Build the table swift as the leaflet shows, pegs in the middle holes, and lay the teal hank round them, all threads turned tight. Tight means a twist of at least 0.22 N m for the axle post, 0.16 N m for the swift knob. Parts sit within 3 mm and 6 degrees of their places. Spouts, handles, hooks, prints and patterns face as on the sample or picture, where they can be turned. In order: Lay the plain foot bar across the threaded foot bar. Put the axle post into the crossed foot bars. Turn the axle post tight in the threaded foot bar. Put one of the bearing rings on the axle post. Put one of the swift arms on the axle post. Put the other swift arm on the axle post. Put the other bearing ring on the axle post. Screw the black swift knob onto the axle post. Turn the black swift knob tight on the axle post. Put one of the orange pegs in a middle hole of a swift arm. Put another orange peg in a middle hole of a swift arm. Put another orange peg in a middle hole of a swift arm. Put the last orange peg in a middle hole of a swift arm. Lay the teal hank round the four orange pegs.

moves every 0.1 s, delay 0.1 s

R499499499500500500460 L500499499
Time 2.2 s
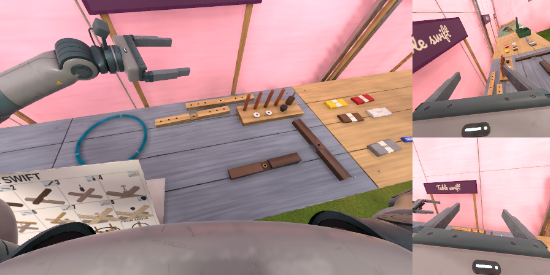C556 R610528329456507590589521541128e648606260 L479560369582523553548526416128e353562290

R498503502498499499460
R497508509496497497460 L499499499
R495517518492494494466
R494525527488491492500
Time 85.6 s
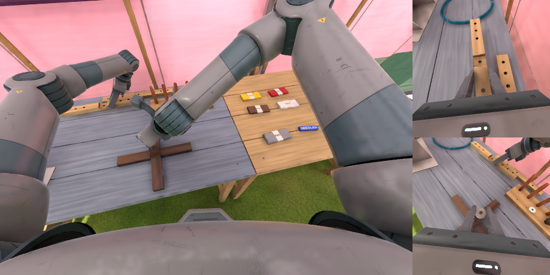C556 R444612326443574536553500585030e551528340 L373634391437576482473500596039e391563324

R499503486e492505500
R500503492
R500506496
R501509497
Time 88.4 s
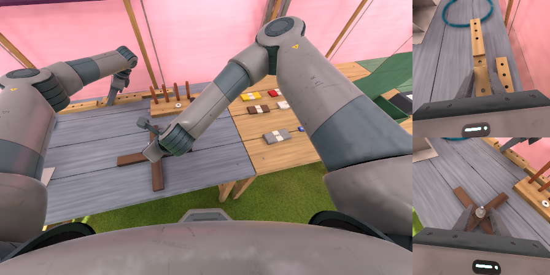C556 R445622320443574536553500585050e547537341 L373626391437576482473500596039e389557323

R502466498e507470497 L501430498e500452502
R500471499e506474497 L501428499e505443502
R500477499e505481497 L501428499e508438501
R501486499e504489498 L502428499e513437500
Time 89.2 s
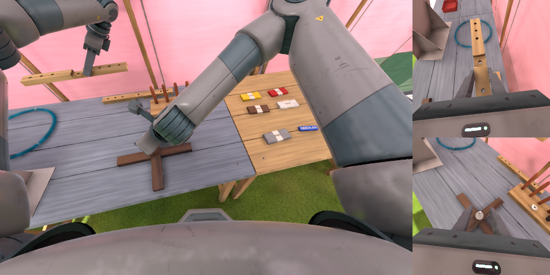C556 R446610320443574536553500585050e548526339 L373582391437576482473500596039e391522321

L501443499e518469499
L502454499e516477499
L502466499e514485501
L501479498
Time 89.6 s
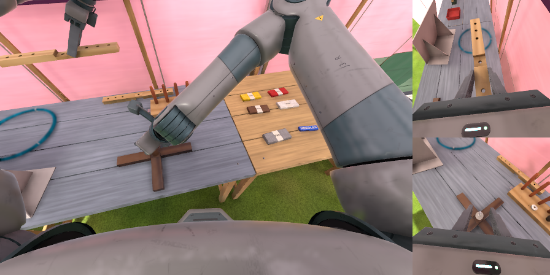C556 R446610320443574536553500585050e548527339 L373565391437576482473500596039e395513320

hold
hold
hold
hold
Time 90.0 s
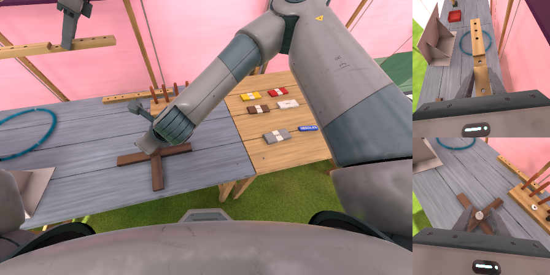C556 R446610320443574536553500585050e548526339 L373561391437576482473500596039e396511320

B500501503
B500503511
B501506523
B502510536
B502513548
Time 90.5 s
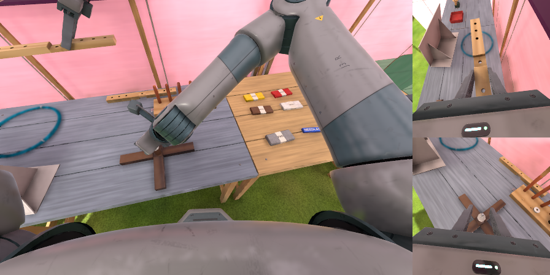C556 R445609320443574536553500585050e547526339 L373561391437575482473500596039e395511320

B502516558
B502518566
B502519572
B501520576
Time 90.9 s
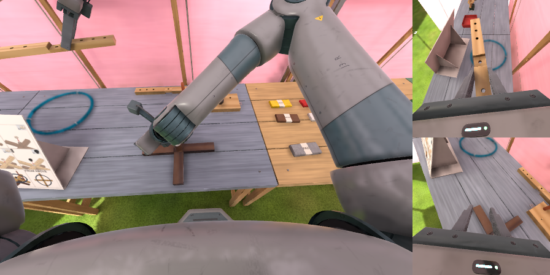C556 R446610320443574536553500585050e544526340 L373561391437575482473500596039e392511316

B501521578
B502521579
B502521577
B502520573
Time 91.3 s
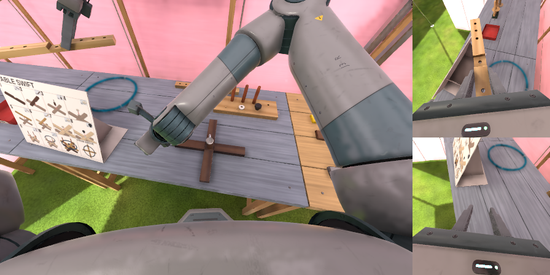C556 R446610320443574536553500585050e544526341 L373561391437576482473500596039e392511317

B502518566
B502515558
B501513548
B501510537
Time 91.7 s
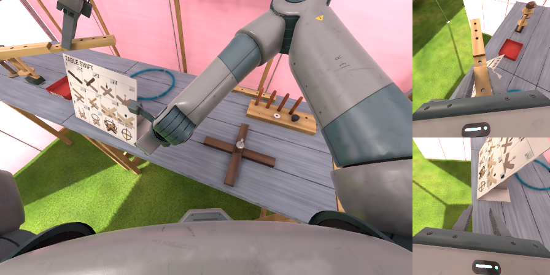C556 R446610320443574536553500585050e547526340 L373561391437576482473500596039e394511318

B501506525
B501503513
hold
hold
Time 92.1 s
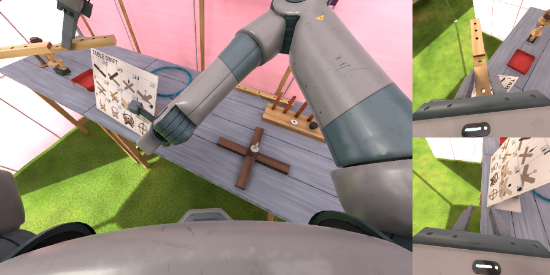C556 R446610320443574536553500585050e549526340 L374561391437576482473500596039e397511320

hold
hold
hold
hold
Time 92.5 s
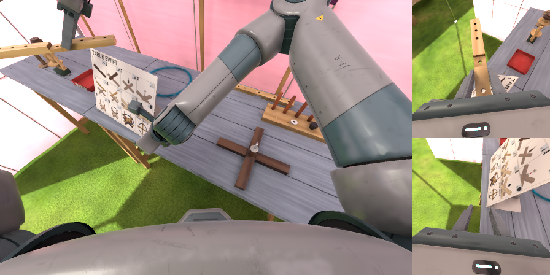C556 R446610320443574536553500585050e548526339 L373561391437576482473500596039e396511320

R501499499
hold
hold
hold
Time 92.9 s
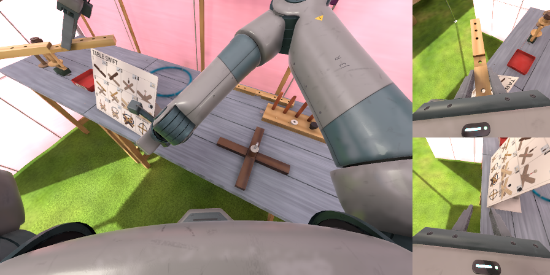C556 R446610320443574536553500585050e548526339 L373561391437576482473500596039e396511320

R510497505500500500495 L507498497500504501500
R521496512 L514498495500509501500
R536493522e548492501 L525498493500515500500
R547491530500499500500e564488498 L532497491500520500500
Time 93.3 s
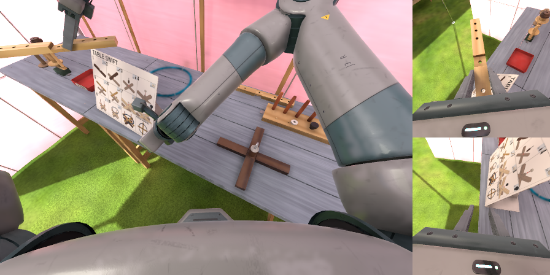C556 R451609323443574536553500585045e556526340 L377561391435575487481500598039e393509317

R554489535e574484494 L537497490500523500500
R558489538e579484489 L539497489500524500500
R560489539500499500500e580484484 L541498489499525500500
R560490539e576483479 L541498489499525500500
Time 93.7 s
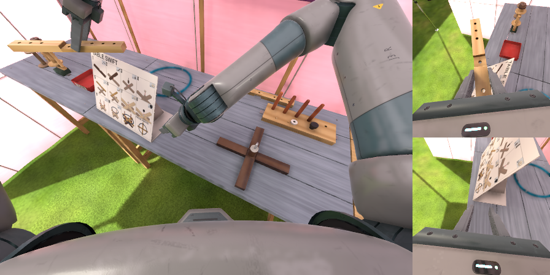C556 R468606336443574535552500585045e580520337 L388561388434575505507499600039e387505312

R560491539e572481475 L542499489499525500500
R561492539500499500500e565481471 L542498489500525500500
R561493540 L542498489500526500500
R561494540 L543498489500526500500
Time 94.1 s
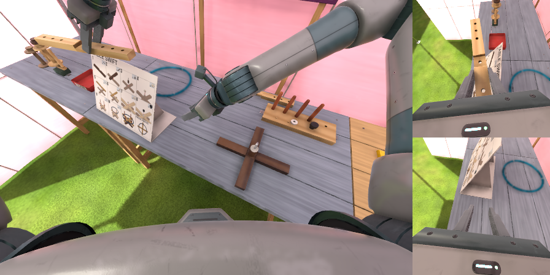C556 R487603349442574534551500586045e602515329 L401561385438575524536500593039e383502308

R560495540e550490470 L543499489499526500500
R560496541500499499500e548498471 L543499489499525500500
R560497541e547508473 L543499489499525500500
R560498540e546518474 L543499489500526500500
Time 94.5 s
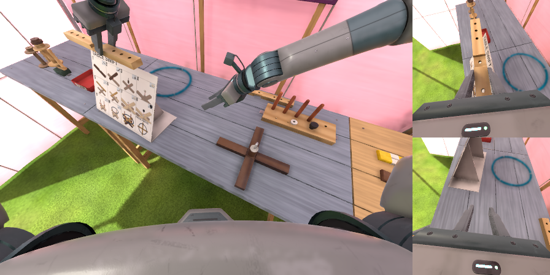C556 R507602362442575533550500587045e619513319 L415561382448575540561501579039e381501306

R560499540e545528476 L544498489500526500500
R560500539500499500500e539530478 L543498488500526500500
R561502539 L543498487500525500500
R560504539 L544499487500525500500
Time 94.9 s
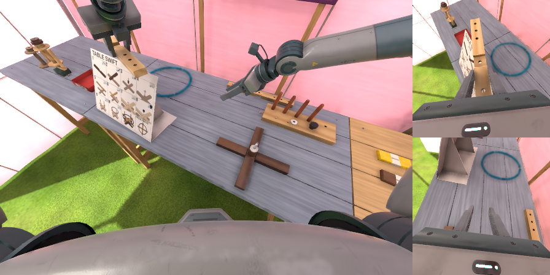C556 R526603376442575533550500587045e632522311 L429561379462575553582501558039e379500304

R560506539500499499500 L544500487500526500500e497501498
R559507539 L544500487500526500500e497501498
R559509539 L544500487500526500500e497502499
R558512538501499500500 L544501486500526499500e498503500
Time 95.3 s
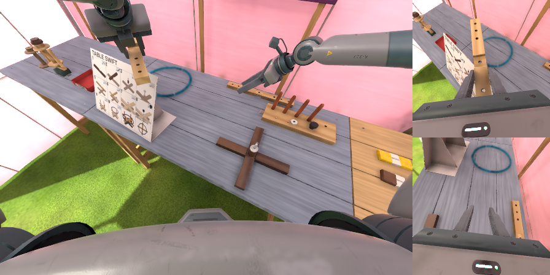C556 R545605389442575532549500587045e640531306 L443561375479576562595501532039e379500303

R559515538501499500500 L544502486500526499500e498505502
R558518538 L544502485500526500500e498504502
R557520538500499499500 L544503485500526500500e499506504
R556522538 L544503485501525500500e500507505
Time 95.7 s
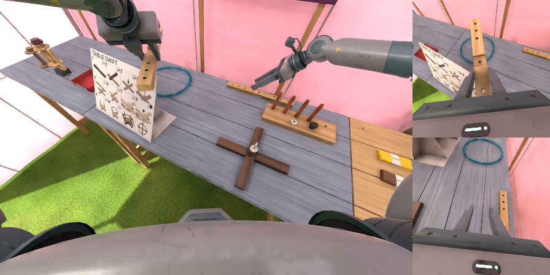C556 R564611402442575531548501588045e641541306 L458563371498576565600501503039e378501303

R555525537500499499500 L543504485501525499500e500509506
R553528535 L543505484500526499500e501510506
R546530531501499500500 L543506484500526500500e502510508
R537531525 L543507483500526500500e503511509
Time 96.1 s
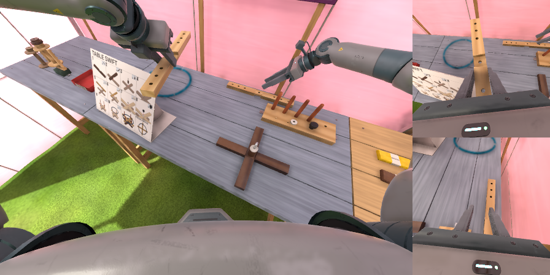C556 R582620414441575530546501589045e637550311 L472564366517576563597500474039e378504305

R524529516 L542508483501526500500e504512510
R512525508 L542509482501526499500e504512510
R504516502 L541509482500526499500e505513511
L541512483500526499500e508515513
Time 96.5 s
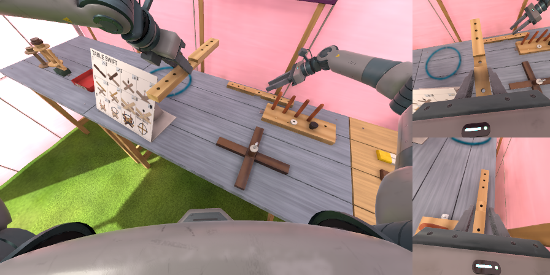C556 R588627418442575532547498588045e634555314 L484567362532576557587501450039e380506308

L541513485500525499500e509515514
L540514484500525499500e510516515
L539515484500526499500e511516515
L538517484500526500500e513518517
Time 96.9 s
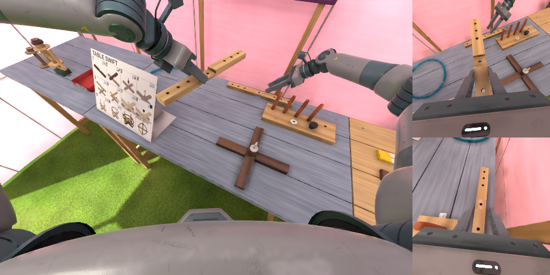C556 R588629418443575533547497588045e634556314 L499573356549576543566500425039e383511313

L537519484501526499500e514519517
L536521483501525499500e516521518
L534522483500525499500e516523518
L533524483500526499500e518526519
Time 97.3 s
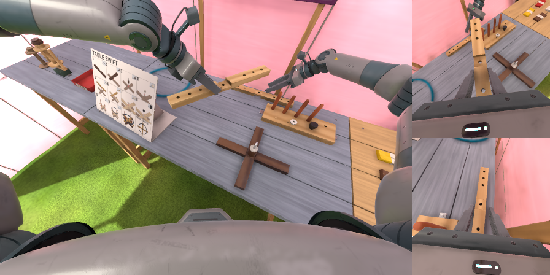C556 R588629418443575533547497588045e634556314 L511580351559576527541500409039e388517319

L532525484500526499500e519527519
L531526485501526499500e522531520
L530526485501525499500
L529526484500525500500
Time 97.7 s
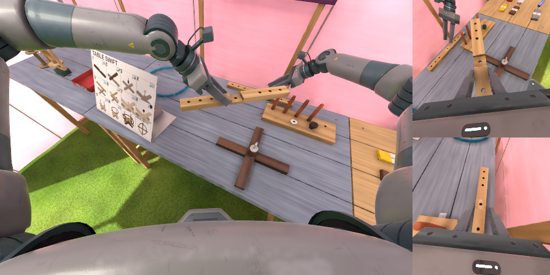C556 R588629418443575533548497588045e634556314 L520587347564576510516500401039e393524323

L528527484500526500500
L528527484500526499500
L526529485501525498500
L524529485501524498500
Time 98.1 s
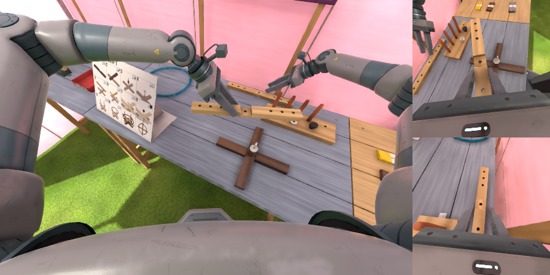C556 R588629418443575533547497588045e634556313 L531598341564576489484499401039e405539331

L520528487501522498500
L515526490500520499500
L509523493500514499500
L505520496500508499500
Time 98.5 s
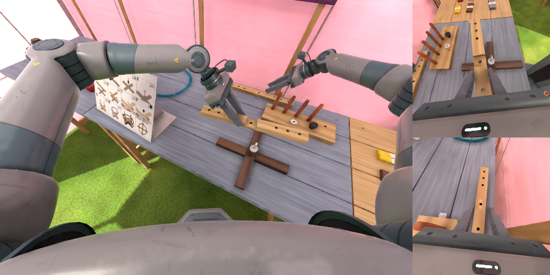C556 R588629418443575533547497588045e634556313 L536607338560576474461500408039e413551334

L501513498
L500507499500502500500
hold
hold
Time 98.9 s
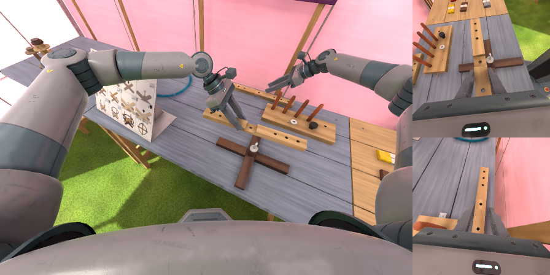C556 R588629418443575533547497588045e634556314 L537611337560576473458500409039e415554335

hold
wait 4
L498499500
L497499500
hold
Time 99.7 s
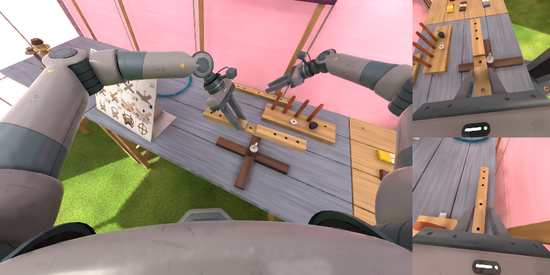C556 R588629418443575533547497588045e634556314 L537611338559576473458500409039e415554335

hold
hold
L503499492
L506500484
L509500477
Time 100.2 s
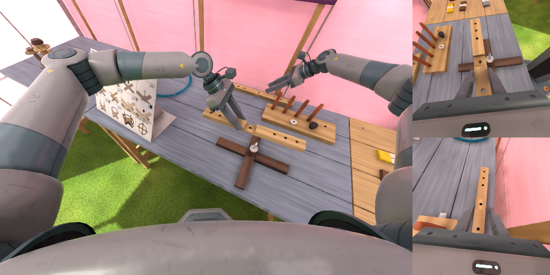C556 R588629418443575533547497588045e634556313 L537611337559576472458500409039e415553335

L509500474e508495502
L509500475
L508501477
L506502481
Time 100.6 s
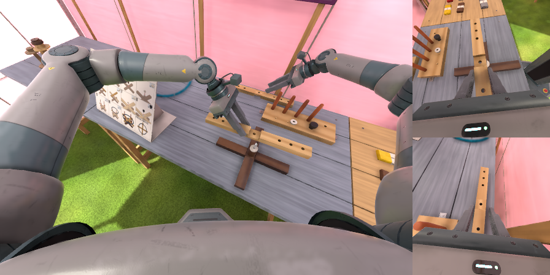C556 R588629418443575533547497588045e634556314 L540611330559576473458500409039e416552335

L505502485499501499500
L503502490
L502503494
L501506497
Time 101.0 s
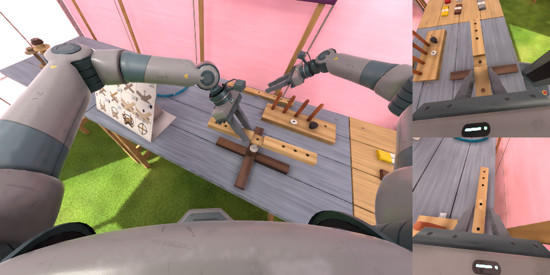C556 R588629418443575533547497588045e634556314 L542612324559575472457500410039e418552335

L500510499
L499515499
L499518500
L499520500
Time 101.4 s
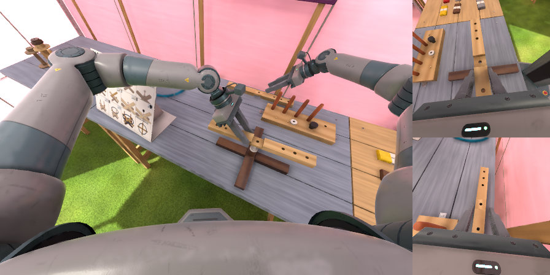C556 R588629418443575533547497588045e634556314 L542616324559575472457500410039e418555335

L499521500
L499518499
L499514499
hold
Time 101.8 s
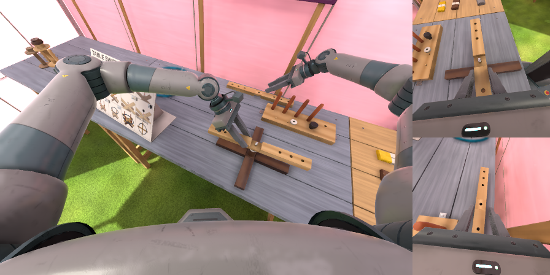C556 R588629418443575533547497588045e634556314 L542622324559575472457500410039e418559335

hold
hold
hold
L499500500500500500520
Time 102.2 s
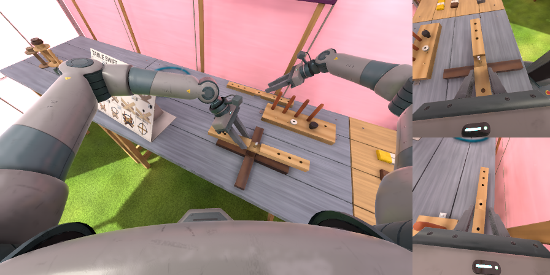C556 R588629418443575533547497588045e634556314 L542624324559575472457500410039e418560335

hold
hold
hold
hold
hold
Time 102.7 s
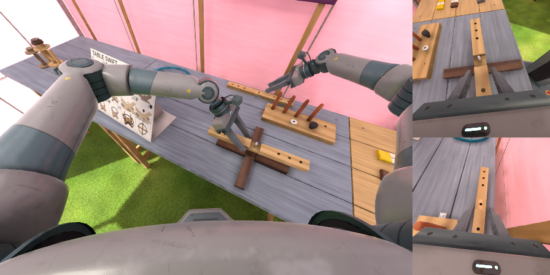C556 R588629418443575533547497588045e634556314 L542624324559575472457500410059e418560335

R498510499496498501500
R497519499
R497529499
R497533500496498502500
R497529500
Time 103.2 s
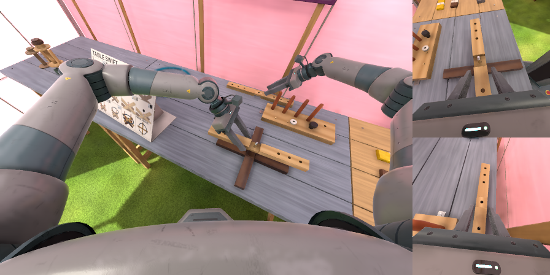C556 R588635419443575533547497588045e632560315 L542624324559575472457500410059e419560335

R498525499
R497517499
R498510499496498502460
R498504499496498502460
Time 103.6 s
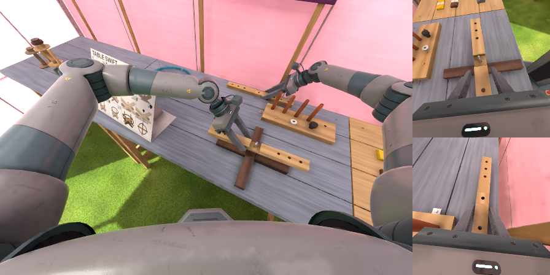C556 R588642419443575533548497588040e631564315 L542624324559575472457500410059e418560335

R498501499495497502460
hold
hold
hold
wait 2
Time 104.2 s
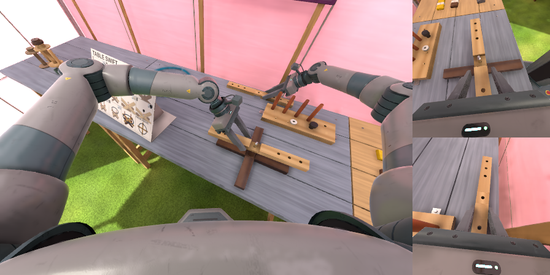C556 R588642419443575533547498588040e631564316 L542624324559575472457500410059e419560335

hold
R498491500 L496492501
R498479500 L493484503
R497463499 L490473504e492480500
R496447497e502471501 L490467503e492477499
R494432491 L493462500e495476500
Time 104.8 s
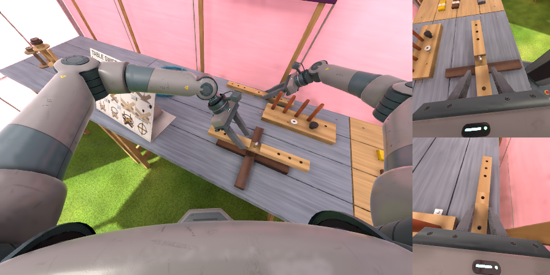C556 R586638417441575531547501588040e632560313 L540618325559575472457500410059e415554334

R490426482499498499500 L496462498e497478500
R486430474 L499468498e501484501
R485433470 L500475498e501489501
R486438471 L501484498e501495501
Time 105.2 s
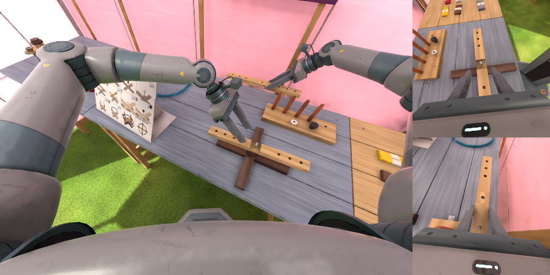C556 R584616412442576529546501589040e639546308 L539608325559575472457500410059e415548334

R486445474 Le501499501
R488457479
R491469484
R494481490
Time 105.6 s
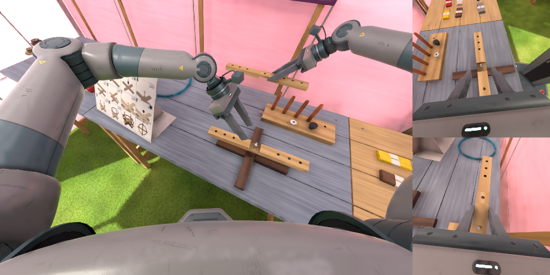C556 R580601405442576529546501589040e643539303 L539606325559575472457500410059e415548334

hold
hold
hold
hold
